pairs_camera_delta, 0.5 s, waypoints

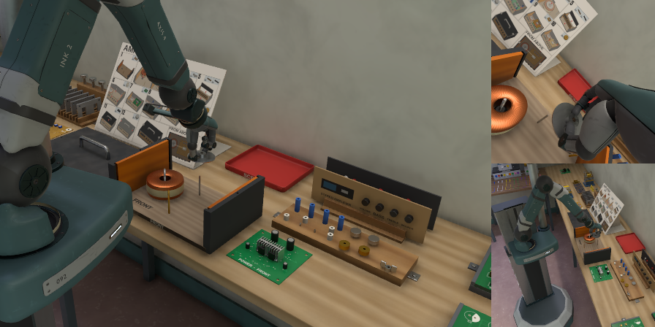R -105 -14 1223, -5 88 47, 50 -39 78, 8, tips 18 30 106, 18 62 108, 6 45 64. Base. Camera 722, 5 -88 -48

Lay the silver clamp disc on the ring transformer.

position x=-96 y=+0 z=+48 rotation rx=+0.4 ry=-9.8 rz=-5.1 grip=-8 thumb thumb_x=+0 thumb_y=+1 thumb_z=-1 index index_x=+1 index_y=-6 index_z=-3 middle middle_x=+0 middle_y=+0 middle_z=+0 | base forward=+0 left=+0 turn_left=+0.0
